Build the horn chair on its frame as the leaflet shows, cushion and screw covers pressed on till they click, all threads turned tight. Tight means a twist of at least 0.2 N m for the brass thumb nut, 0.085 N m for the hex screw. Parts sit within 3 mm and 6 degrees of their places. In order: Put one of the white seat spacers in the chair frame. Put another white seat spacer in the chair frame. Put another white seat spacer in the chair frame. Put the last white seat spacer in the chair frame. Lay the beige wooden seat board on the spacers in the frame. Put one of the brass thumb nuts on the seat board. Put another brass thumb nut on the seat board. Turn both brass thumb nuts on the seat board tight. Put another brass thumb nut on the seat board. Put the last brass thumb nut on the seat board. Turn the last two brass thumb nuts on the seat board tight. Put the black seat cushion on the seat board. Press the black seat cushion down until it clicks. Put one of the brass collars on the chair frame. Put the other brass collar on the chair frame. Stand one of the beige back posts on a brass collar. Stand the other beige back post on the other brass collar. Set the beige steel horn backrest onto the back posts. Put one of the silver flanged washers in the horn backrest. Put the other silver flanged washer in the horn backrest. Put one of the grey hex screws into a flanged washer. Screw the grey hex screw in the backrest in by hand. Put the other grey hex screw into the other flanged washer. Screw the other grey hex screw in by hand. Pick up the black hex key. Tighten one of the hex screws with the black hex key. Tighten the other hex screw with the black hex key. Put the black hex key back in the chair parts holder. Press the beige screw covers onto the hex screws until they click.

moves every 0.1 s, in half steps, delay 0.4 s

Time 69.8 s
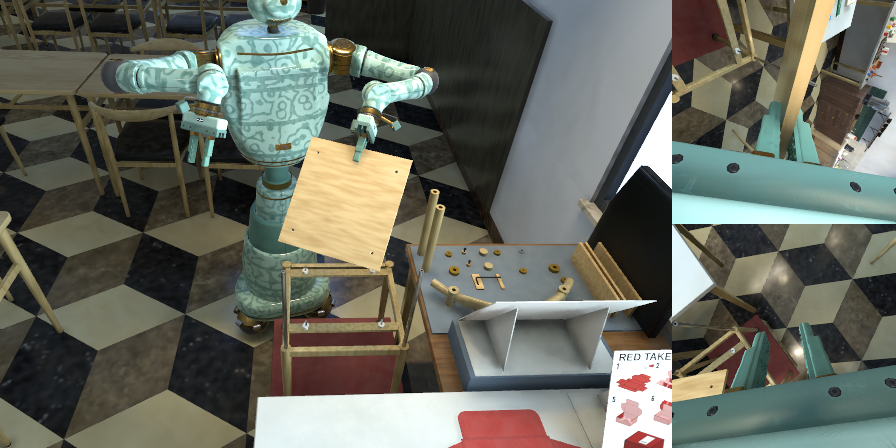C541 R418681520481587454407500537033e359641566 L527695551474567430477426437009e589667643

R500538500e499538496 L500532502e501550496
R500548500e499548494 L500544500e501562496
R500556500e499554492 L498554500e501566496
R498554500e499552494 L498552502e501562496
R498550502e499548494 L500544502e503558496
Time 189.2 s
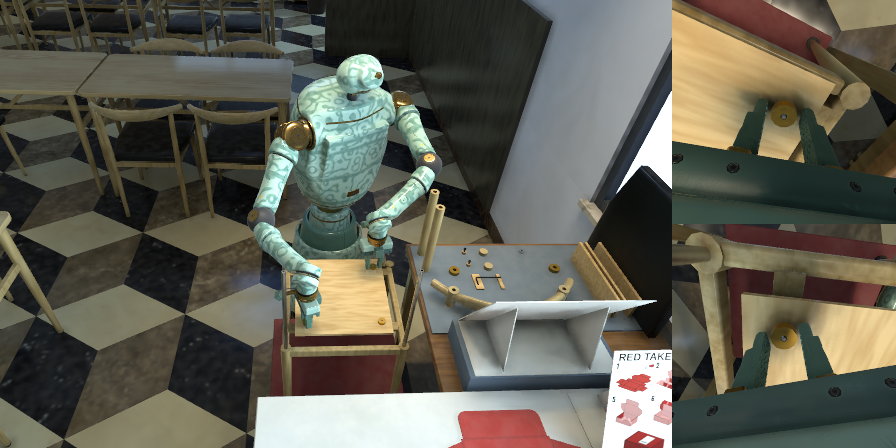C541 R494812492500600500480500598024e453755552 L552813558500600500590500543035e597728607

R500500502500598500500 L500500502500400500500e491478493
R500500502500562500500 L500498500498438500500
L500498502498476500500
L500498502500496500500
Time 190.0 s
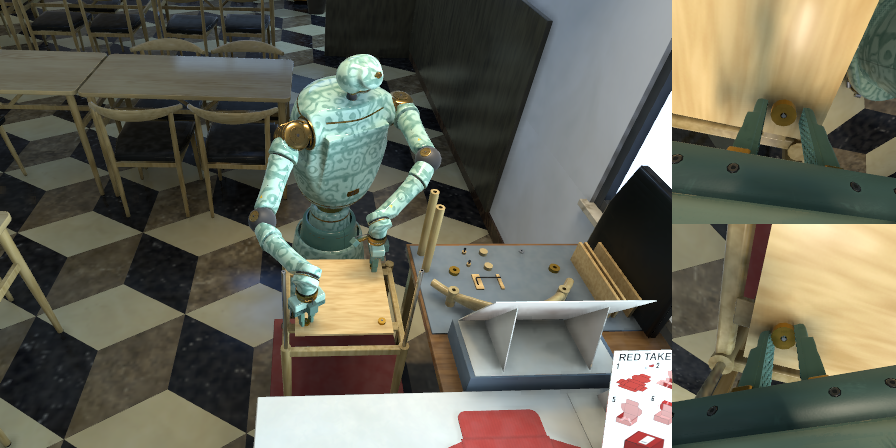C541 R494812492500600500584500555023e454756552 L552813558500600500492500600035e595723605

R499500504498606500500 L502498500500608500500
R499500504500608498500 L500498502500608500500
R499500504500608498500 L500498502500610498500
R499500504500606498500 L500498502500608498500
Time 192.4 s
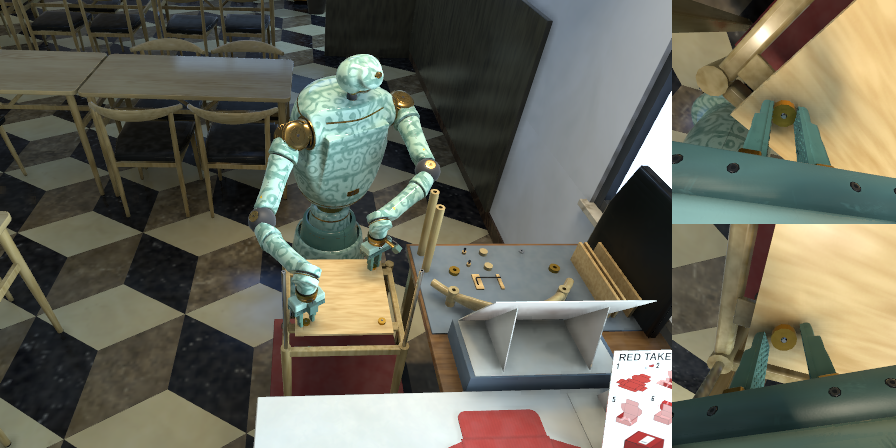C541 R494812492500600500569500572034e453756552 L552813558500600500411500455023e598739611

R500498500500394500500 L500498502500608498500
R500498502500408500500e504502503 L500498502500594498500
R500498502500482500500 L500498502500518498500
R500500502500562500466 L500498502500436500511
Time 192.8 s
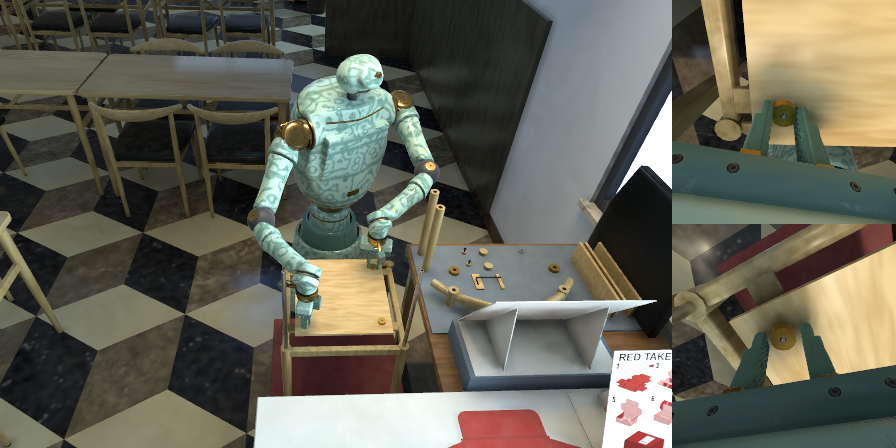C541 R494812492500600500495500600034e452755552 L552813558500600500406500534023e598741611

R500500502500602500500 L500498502500398500500
R500498502500608500500 L500498502500390500500
R500498502500608500500 L500498502500390500500e503486494
R500498502500608500500 L500498502500390500500
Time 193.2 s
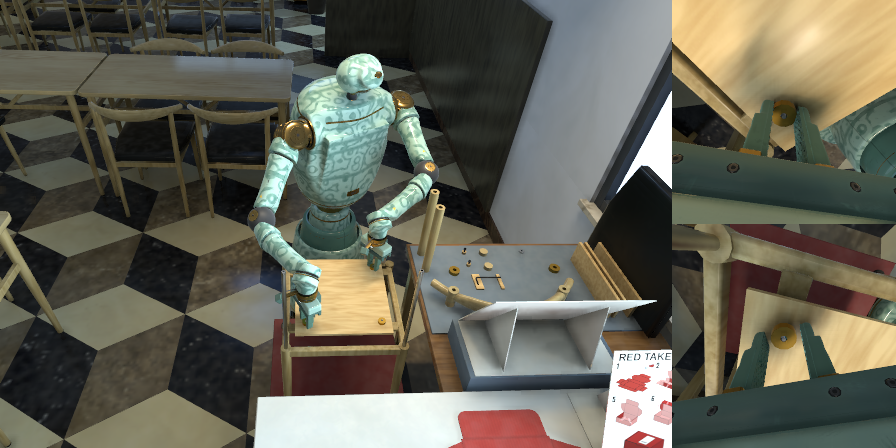C541 R494812492500600500461500592034e453755552 L552813558500600500424500565023e598741612

R500498502500606500500 L500498500500392500500
R500498502498606500500 L500498500500392500500
R500498502498608500500 L500500502500390500500
R500498502500608498500 L500500502498392500500
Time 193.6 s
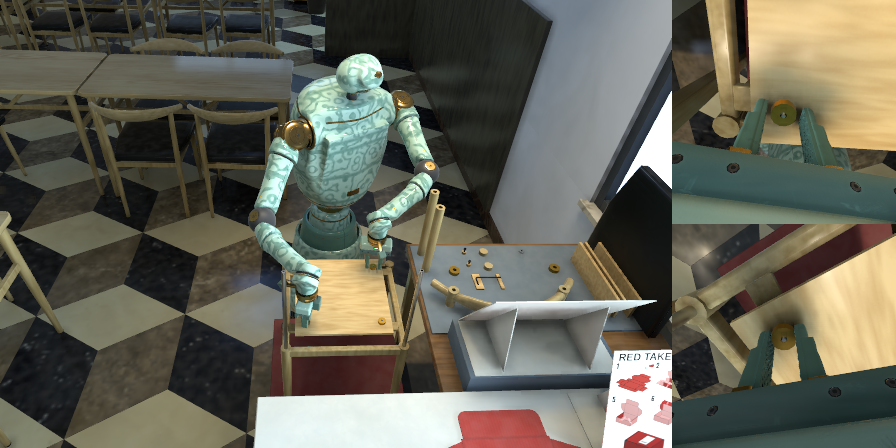C541 R494812492500600500540500592023e454756552 L552813558500600500401500489034e598739611

R500498502500608498500 L500498502498392500500e503486494
R500498502500608498500 L502498502500390502500
R500498502500606500500 L500498502500392502500
R500498502498606500500 L500498502500392500500
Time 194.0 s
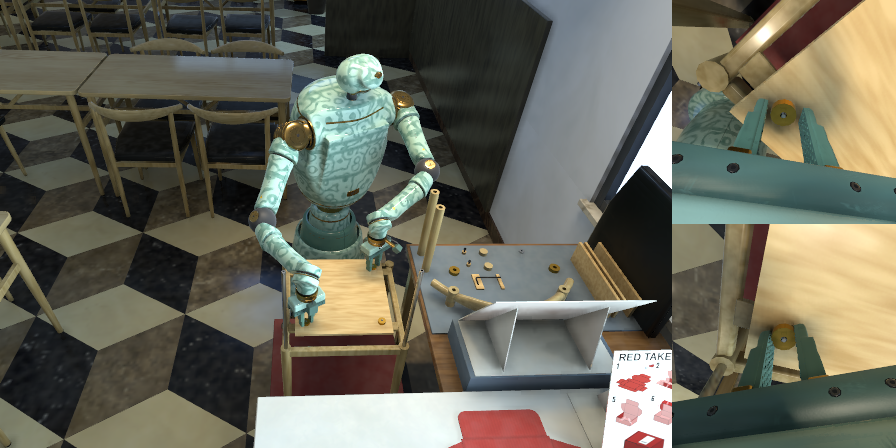C541 R494812492500600500594500535023e454756553 L552813558500600500440500420034e598738610

R500498502498608500500 L498498502500392500500
R500498502500608498500 L500498500500390502500
R500498502500608498500 L500498502500392502500e499484494
R500498502498600500500 L500498502500400500500
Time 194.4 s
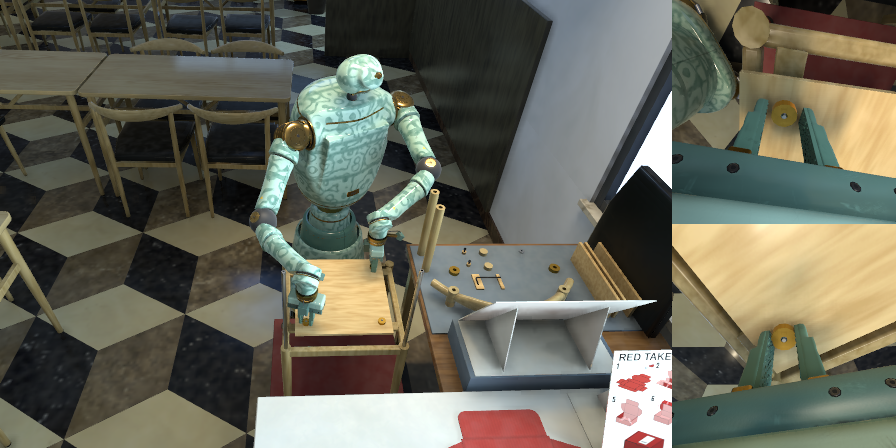C541 R494812492500600500590500457023e454757553 L552813558500600500517500401034e598735609

R500498502498562500500 L500498500500436500500
R500498502500522500500
hold
hold
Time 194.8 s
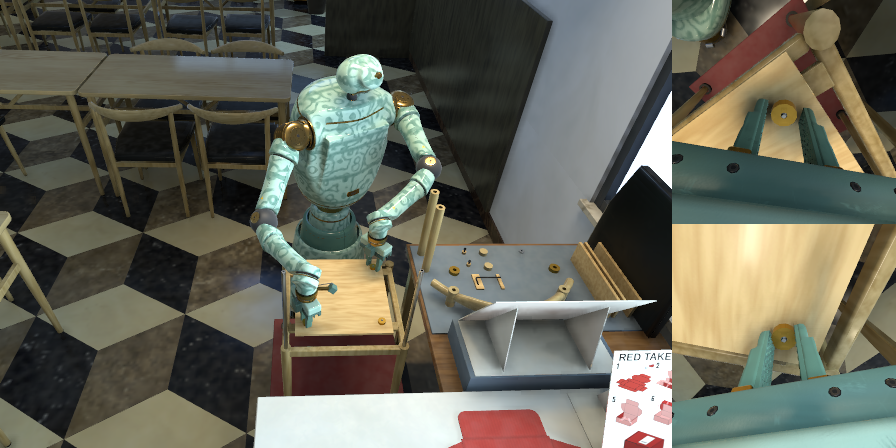C541 R494812492500600500531500405023e455758553 L552813558500600500583500444034e598732608

R500498502500454500500e502504502 L500500502500454500500
R500498502500410500511 L500500502500408500500
R500498502500394500500 L500498502500394500500
R500498502500392500500 L500498502500392500500
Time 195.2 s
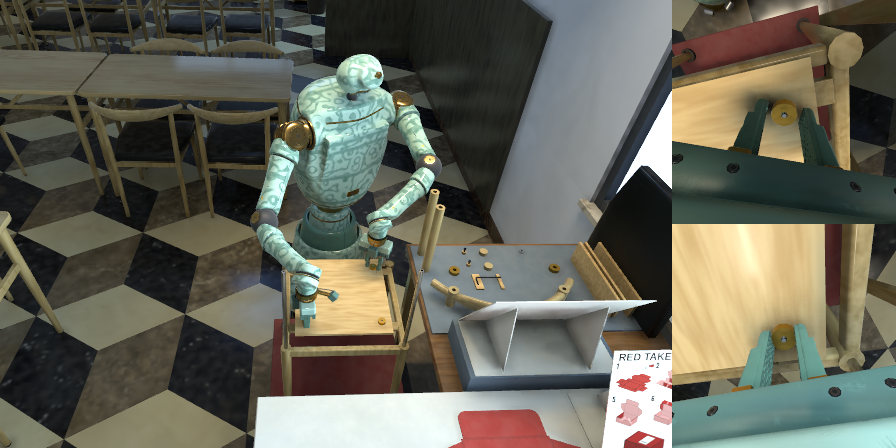C541 R494812492500600500513500401023e455758553 L552813558500600500592500461034e598732608

R500498500500392500500 L500498502500392500500e497480495
R500498500500392500500 L500498500498392502500
R500500500500394502500 L500498500498392502500
R500500502500392502500 L500500502500390500500
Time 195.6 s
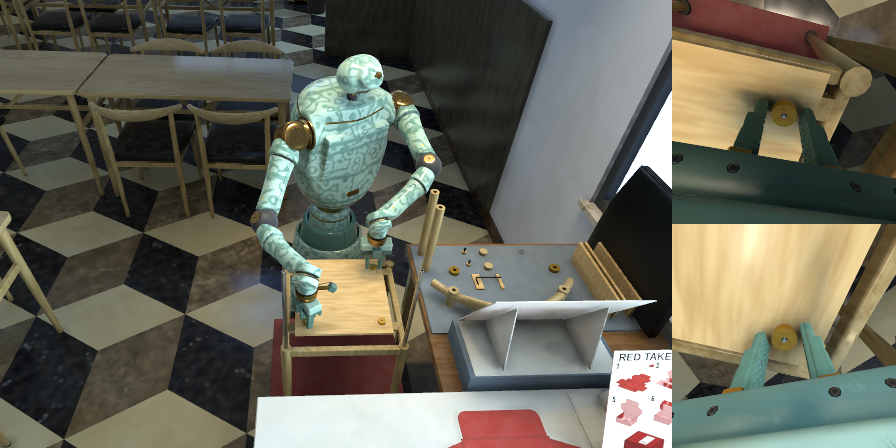C541 R494812492500600500569500428034e454758553 L552813558500600500597500523034e597730607

R500498500500392500500 L500498500500390500500
R500498500500394500500 L500498500500408500500
R500498502500394500500 L498498502500484502500e498492498
R500498502500392502500 L500500502500564500466
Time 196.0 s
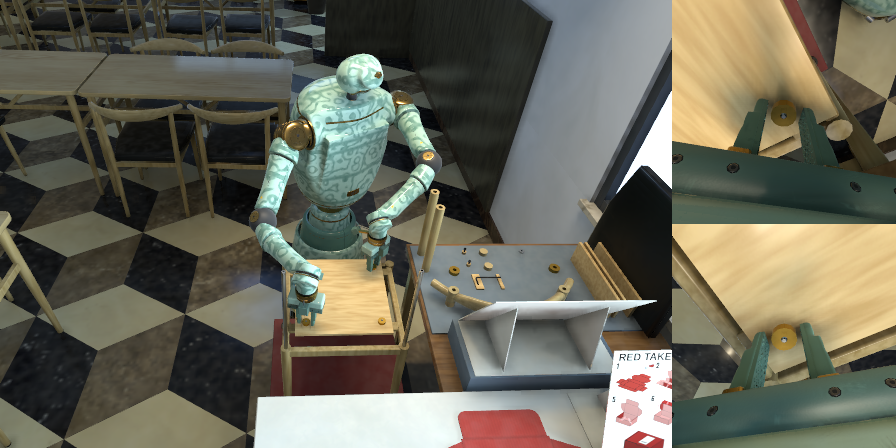C541 R494812492500600500600500500034e454757553 L552813558500600500549500587034e597726606

R500498500500392502500 L500500502500602500500
R500498500500394500500e504502501 L500500500500608500500
R500498500500394500500 L500498502500610500500
R500500502500394502500 L500498502500608498500
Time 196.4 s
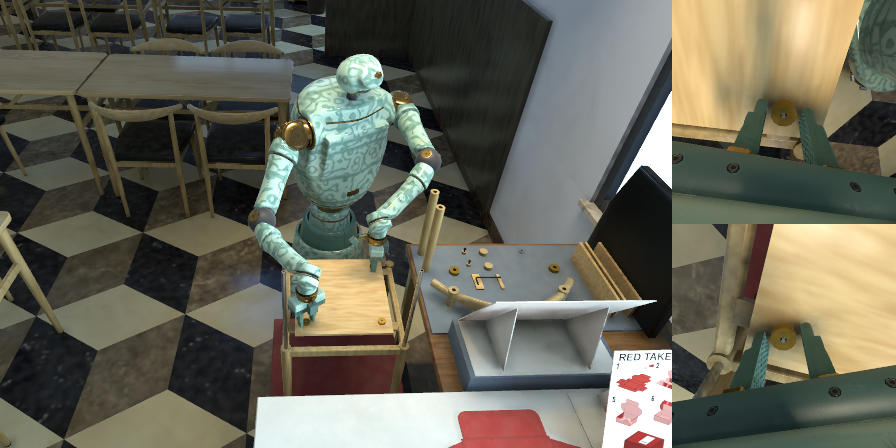C541 R494812492500600500569500572034e453756552 L552813558500600500516500599034e596725606

R498498502500392502500 L500498500500608498500
R500498502500406500500 L500498500500610500500
R500498500500482500500 L500498500500608500500
R500500500500564500466 L500498500500608498500e502508502
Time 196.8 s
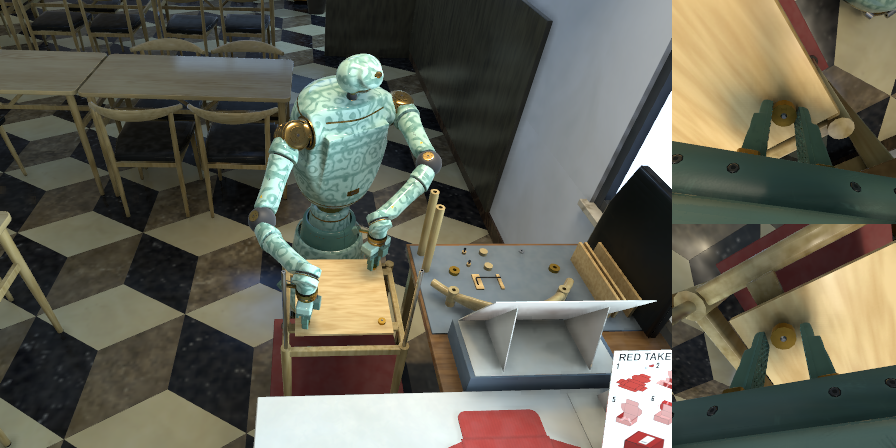C541 R494812492500600500496500600034e453755552 L552813558500600500583500556024e597729607

R500500502500600500500 L500498500500608498500
R500500502500606500500 L498498500500608498500
R500500502500608500500 L498498502500610500500
R500500502498608498500 L498498502500608500500
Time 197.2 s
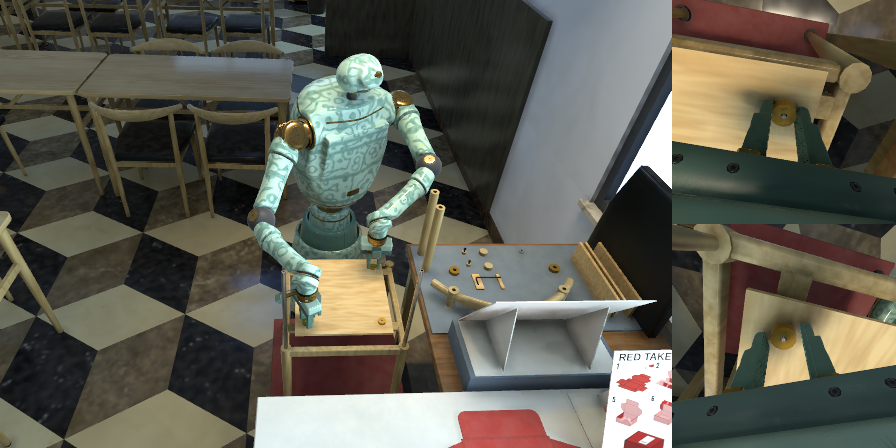C541 R494812492500600500462500592032e453755552 L552813558500600500598500478024e598732608

R500500502498608498500 L498498502500608500500e500506502
R500500502500606500500 L498498502500608500500
R500500502500608500500 L498498502500610500500
R500500502500608500500 L498498502500610500500
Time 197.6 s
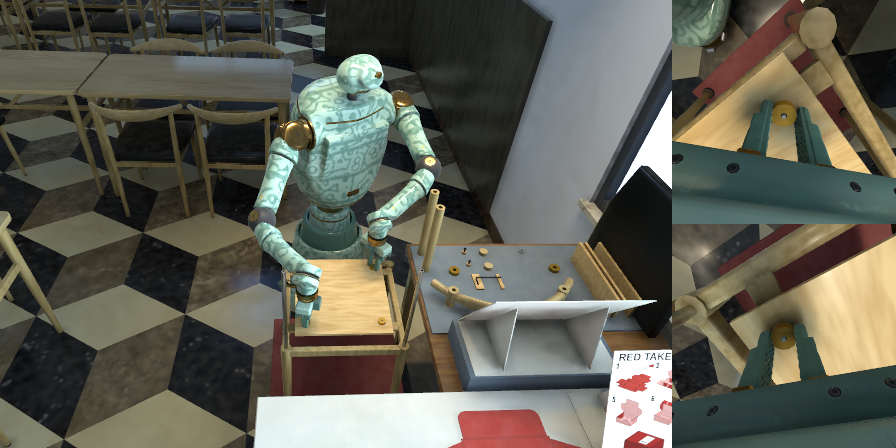C541 R494812492500600500540500592023e453756552 L552813558500600500551500414024e598735609

R500500502500608498500 L498498502500608498500
R500500502500606498500e505510505 L498498502500608498500
R500500502498608498500 L498498502500610500500
R500500502498608500500 L498498502502608500500
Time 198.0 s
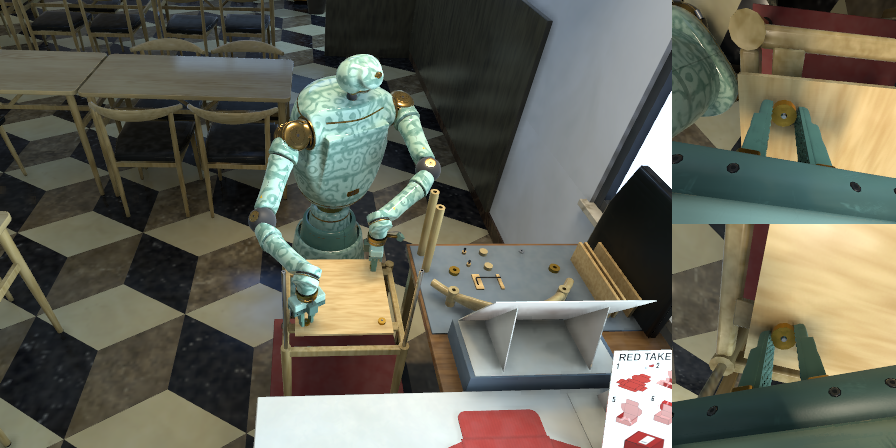C541 R494812492500600500594500535023e454756552 L552813558500600500472500404024e598737610

R500500502500606498500 L500498502500608500500e500502502
R500500502500606498500 L500498502500608500500
R500500502500608500500 L500498502500610500500
R500500502498592500500 L500498502500608498500
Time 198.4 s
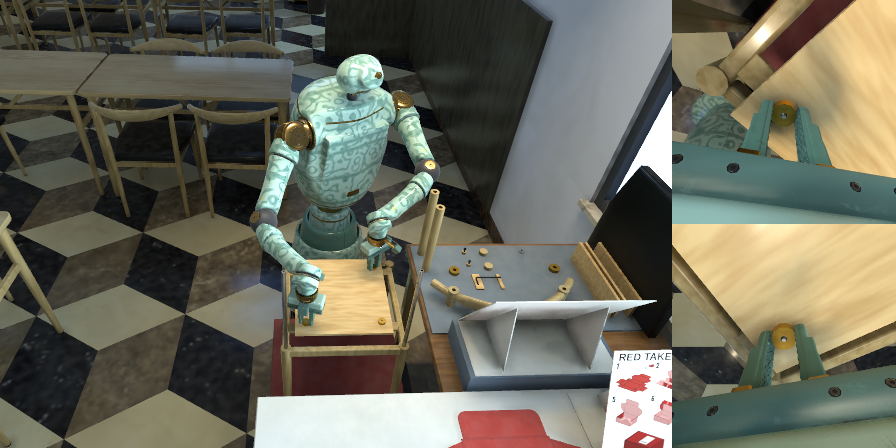C541 R494812492500600500590500456023e455758553 L552813558500600500411500455024e598740611

R500500502498518500500 L500498502500610498500
R500500502500438500511 L500498502500594498500
R500500502500400500500 L500498502500518500500
R500498500500392500500 L500498502500436500510
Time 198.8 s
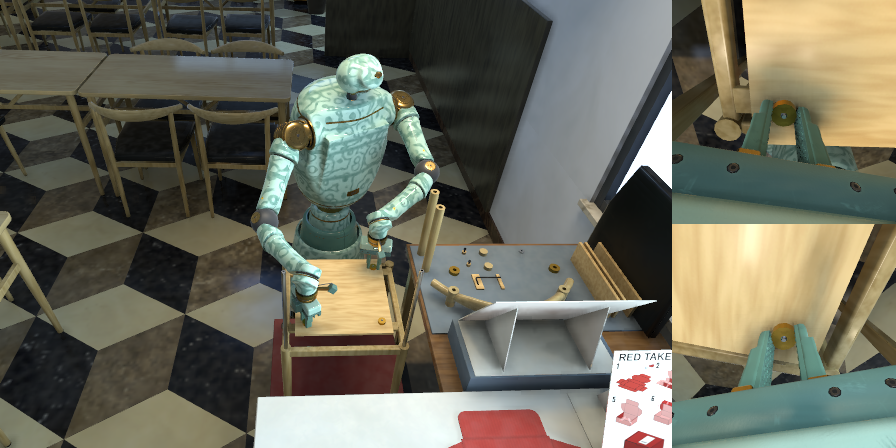C541 R494812492500600500532500405023e455758553 L552813558500600500406500534024e598741612

R500496500500390500500 L500498502500398500500e501488494
R500496502500392500500 L500498502500392500500
R500498502500392500500 L500498500500390500500
R500500500500394500500 L500500502500390502500
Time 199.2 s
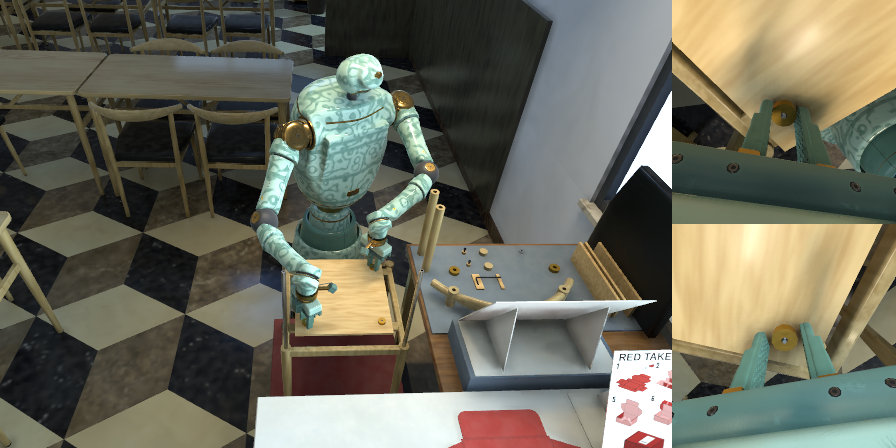C541 R494812492500600500569500427034e455757553 L552813558500600500424500565024e598742612

R500498500500394500500 L500500500500392502500
R500498500500400502500 L500498500500400500500e501488494
R500498500500438502500 L500498500500438500500
R500498500500478500500 L500498502500476500500
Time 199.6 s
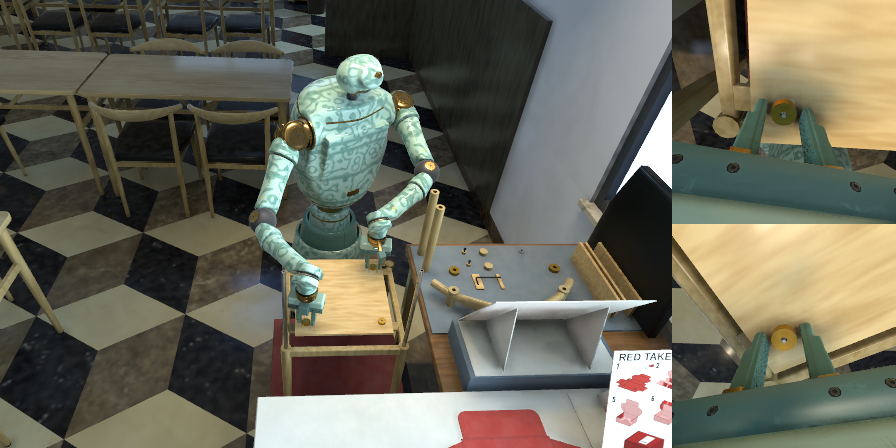C541 R494812492500600500600500500034e454756553 L552813558500600500401500489034e598740611

hold
hold
R500500502500456500500 L500500500500456500500
R500500502500412500500 L500500500500410500500
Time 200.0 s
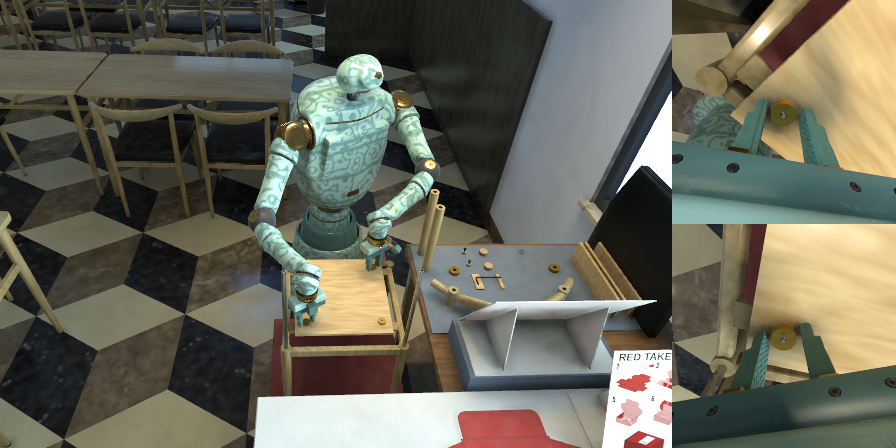C541 R494812492500600500584500555034e453756552 L552813558500600500423500436034e599738610

R498498500500394500500e502500502 L500498502500394500500
R500498500500392502500 L500498502500392500500
R500500502500392502500 L500500500500392500500
R500498502500394500500 L500500500500392500500
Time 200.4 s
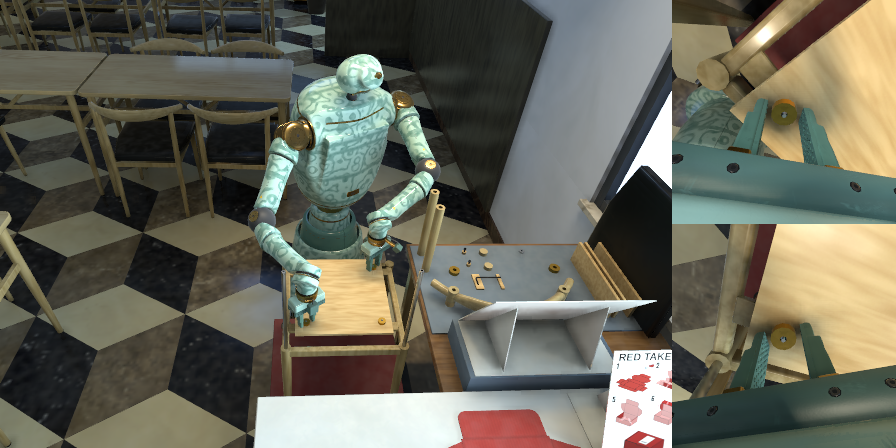C541 R494812492500600500569500572034e453756552 L552813558500600500440500420034e598738610

R500498500500394500500 L500498502500392500500e501484494
R500498500500408500500 L500498502498392502500
R500498500500484500500 L500498500498392502500
R500498502500566500466 L500500500500390502500
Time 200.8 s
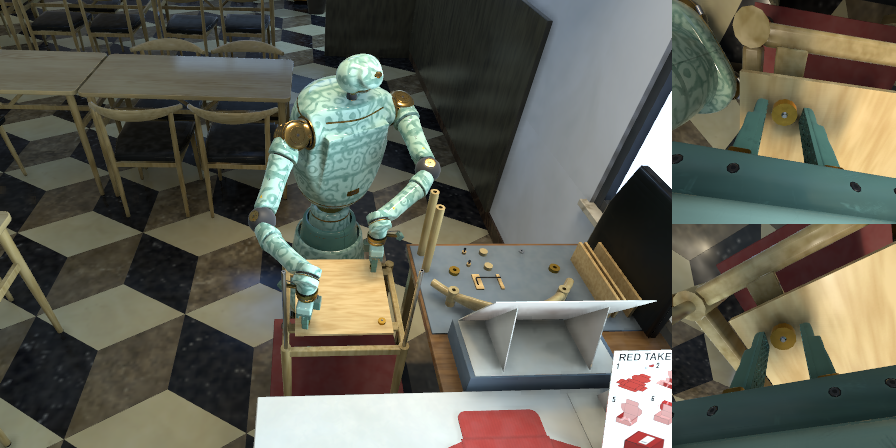C541 R494812492500600500495500600034e453755552 L552813558500600500517500401034e598736610

R500500502500602500500 L500500502502392500500
R500500502500610500500 L500498502500392500500e495482493
R500500502500610500500 L500498502500392500500
R500500502500610500500 L500498502500392502500
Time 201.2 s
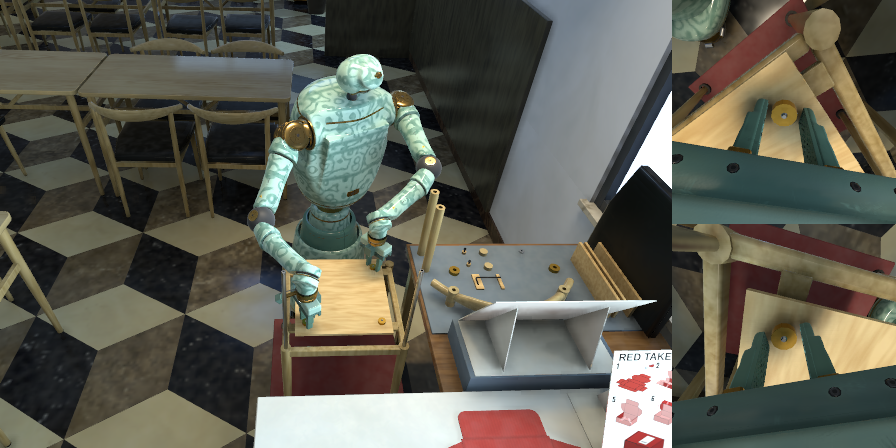C541 R494812492500600500462500593034e453755552 L552813558500600499584500445034e598733609

R500500502498610500500e503510505 L500500500500390502500
R500500502498610500500 L500498500500392500500
R500500502500610500500 L500498502500392500500
R500500502500610498500 L500498502498392500500e495480493
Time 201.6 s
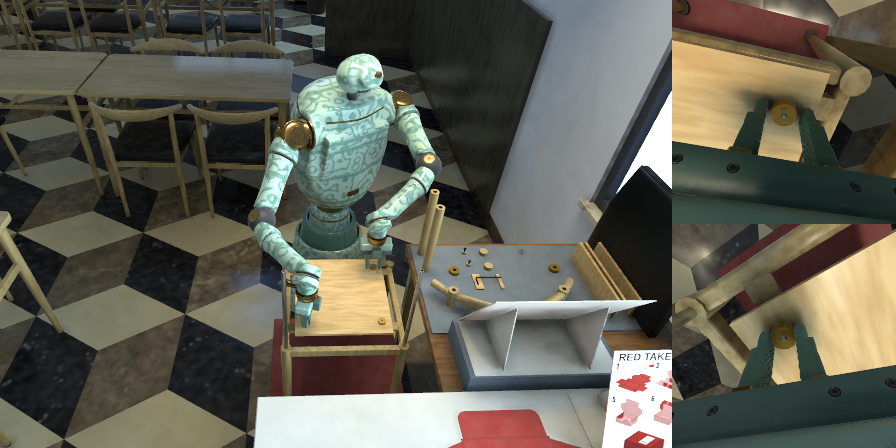C541 R494812492500600500542500591023e453755552 L552813558500600500597500524034e598730608

R500500502500610498500 L500498502498392500500
R500500502500610498500 L498498500500406502500
R500500502500610498500 L498498500500480502500
R500500502498596498500 L500500500500560500466
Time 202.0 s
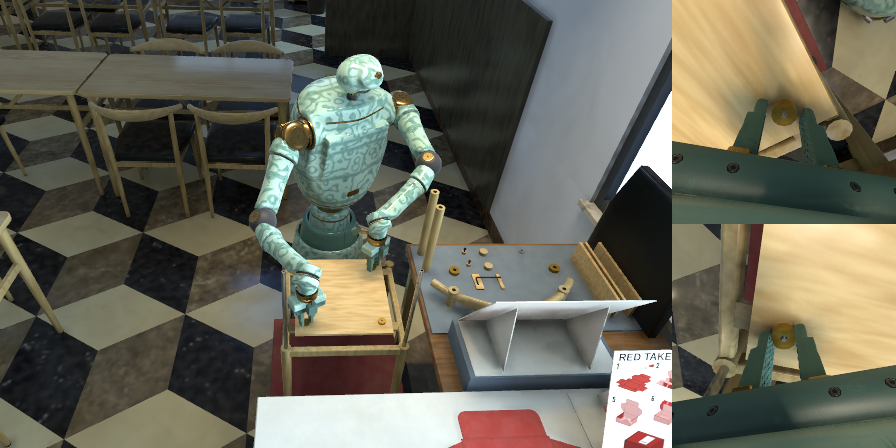C541 R494812492500600500595500531023e454757553 L552813558500600500549500587034e597727606

R500500502498518500500 L500500502500598498500
R500500502500436500511 L500498502500604498500e503510505
R500500502500398500500 L500498502500606500500
R500498500500390500500 L500498502500606500500
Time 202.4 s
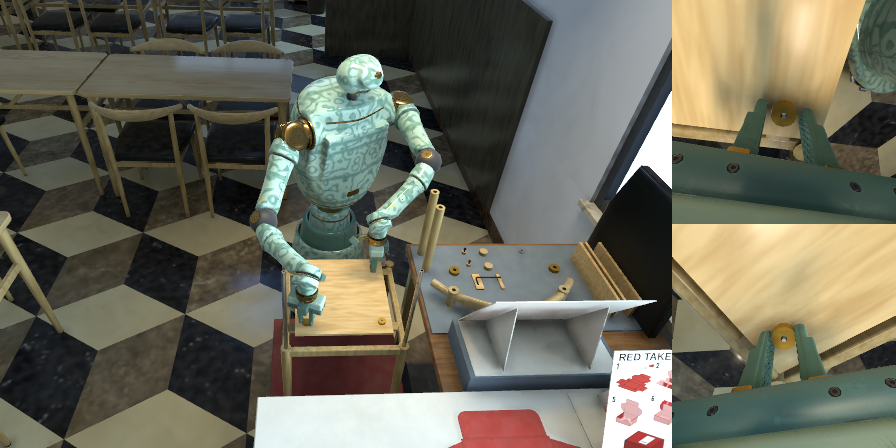C541 R494812492500600500587500451023e454757553 L552813558500600500515500599034e596727606

R500498502500390500500 L500498500500604500500
R500498502500390500500 L500498500500604498500
R500498500500390502500 L500498500500606498500
R500498500500390502500 L500498500500594498500
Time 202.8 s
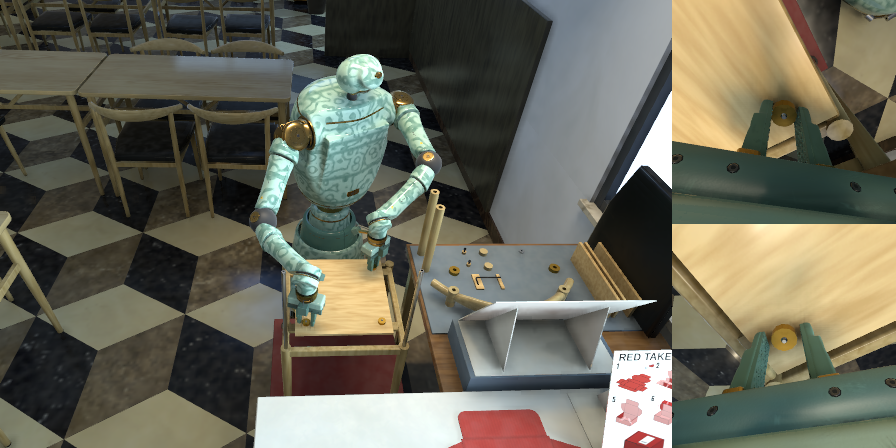C541 R494812492500600500600500494034e454757553 L552813558500600500580500559024e598730607

R500498500500390500500e502502500 L500498500500528500500e498496498
R500498500500390500500 L500498500500458500510
R500500502500390502500 L500498500500426500500
R500498500500390502500 L500498500500420500500
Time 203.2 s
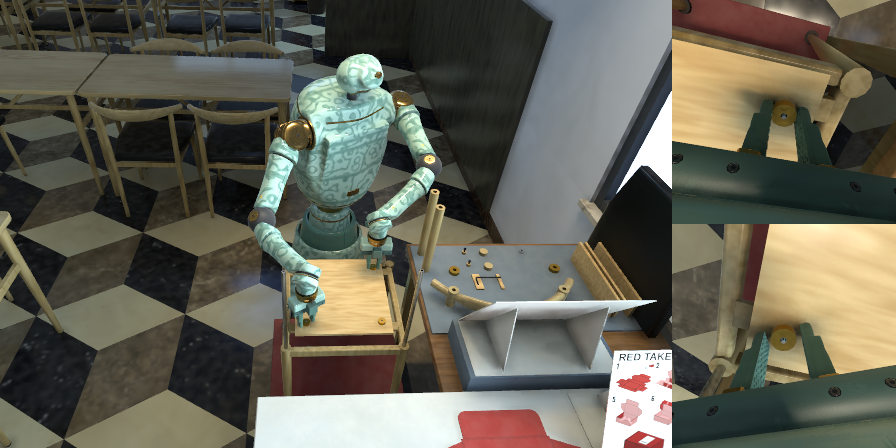C541 R494812492500600500572500569034e453756552 L552813558500600500599500486024e598733609

R500498500500390500500 L500500502500422500500
R498498500500398500500 L500500502500428500500
R500500502500436500500 L498498502500454500500
R500500502500476500500
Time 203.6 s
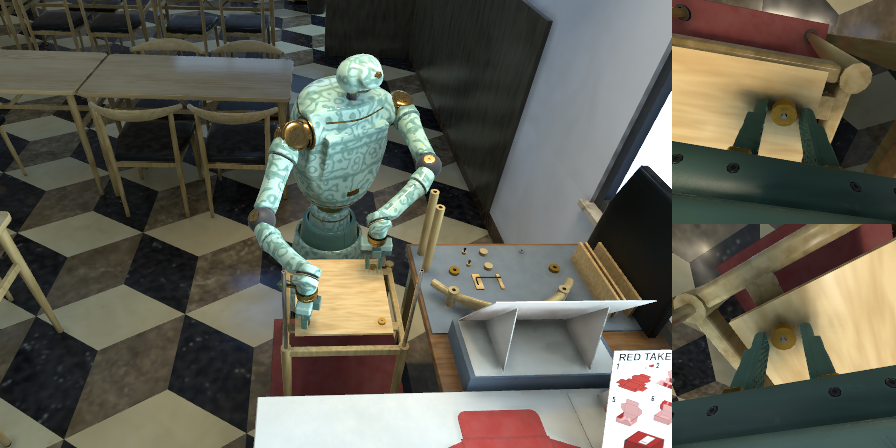C541 R494812492500600500497500600034e453755552 L552813558500600500599500514034e598731608

hold
R500498500500502500466 L502500500498500500466
hold
hold
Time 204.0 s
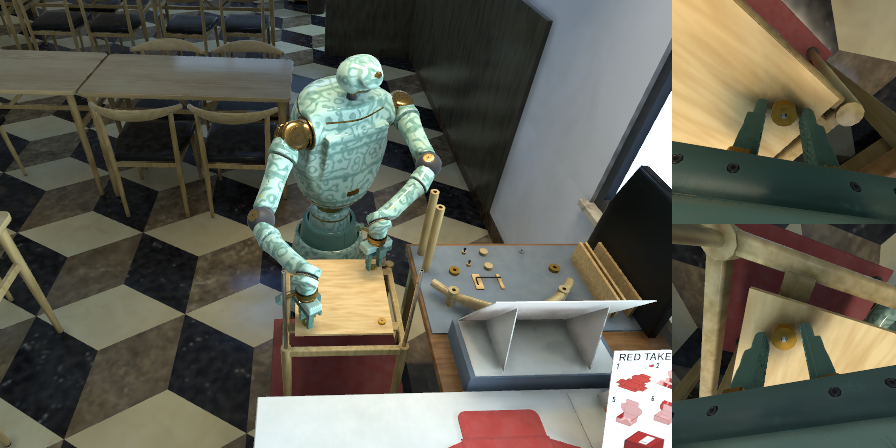C541 R494812492500600500442500581034e453755552 L552813558500600500585500553034e597730607

hold
hold
hold
R500498502500542500500 L500498502500546500500
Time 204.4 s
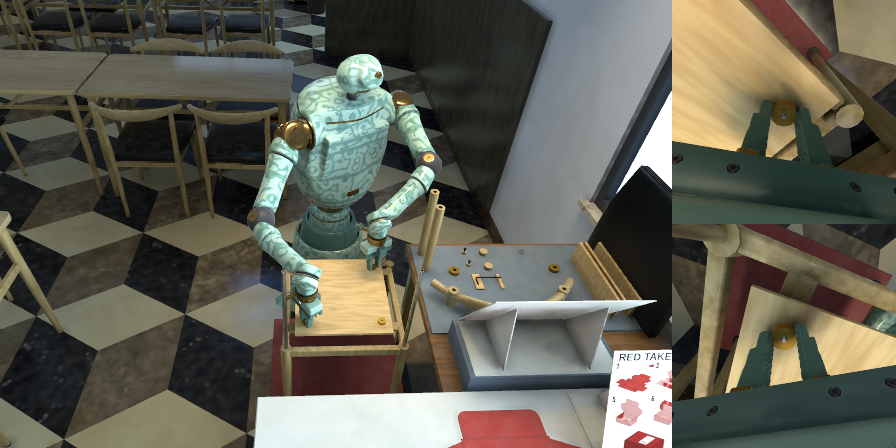C541 R494812492500600500442500581025e453755552 L552813558500600500584500554025e597730607

R500498502500582500500 L500498502500590500500
R500498502500598500500 L500498502502604500500
R500498502500600500500 L500498502500606498500e498508502
R500498502500598500500 L500498502500606498500
R500498502498598500500e503508505 L500498502500606498500
R500498502498600500500 L500498502500608498500
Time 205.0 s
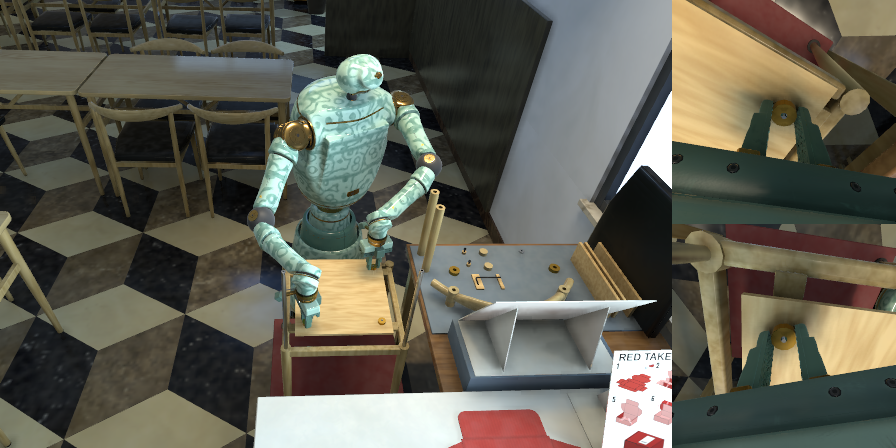C541 R494812492500600500478500597025e453755552 L552813558500600500599500513025e598732608

R500498502500600500500 L500498502500606498500
R500498502500600500500 L500498502500606498500
R500498502498600500500 L498498502500606500500
R500498502498600500500 L498498502500606500500
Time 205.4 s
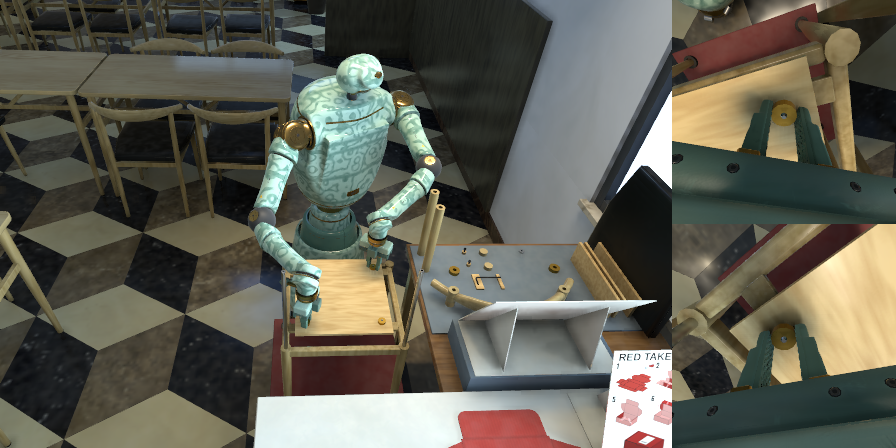C541 R494812492500600500550500587025e454756552 L552813558500600500579500438025e598734609

R500498502500600498500 L498498502500608500500e500504502
R500498502500600498500 L498498502500608500500
R500498502500600500500 L498498502500606498500
R500498502500600500500 L500498502500606498500
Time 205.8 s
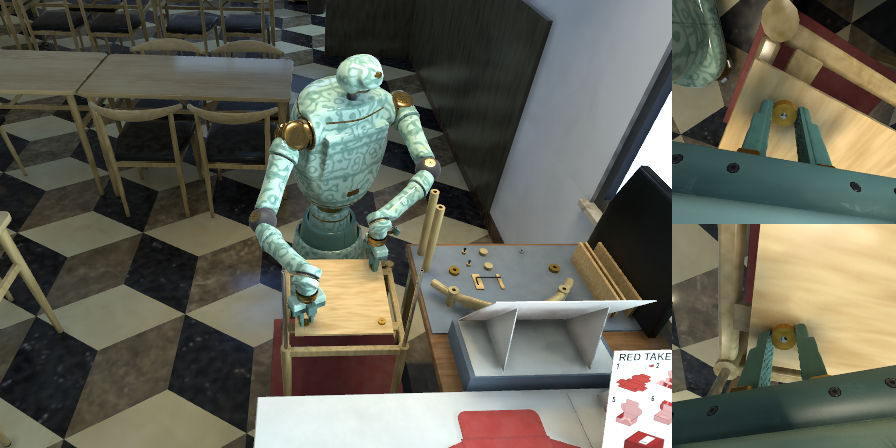C541 R494812492500600500596500529025e454757553 L552813558500600500511500401025e598737610

R500498500498594500500 L500498502500602500500
R500498502500462500500 L500498502500458500500
hold
hold
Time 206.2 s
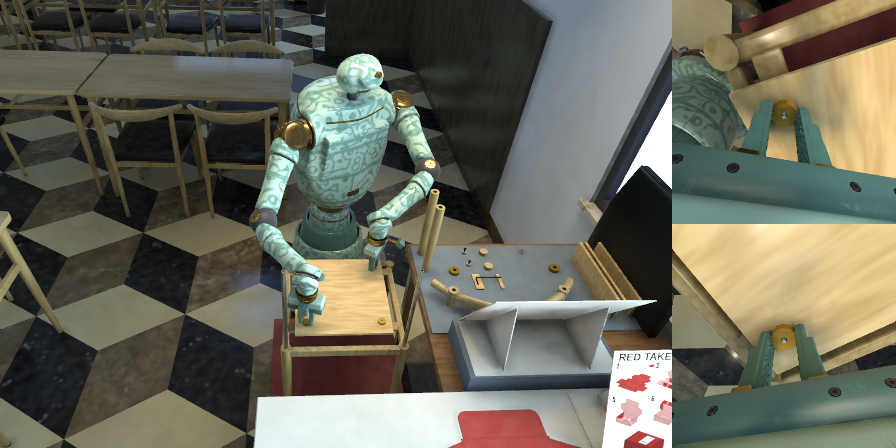C541 R494812492500600500590500457024e454757553 L552813558500600500436500423025e598739611

hold
hold
L500500500500536500500
L500500500500572500500
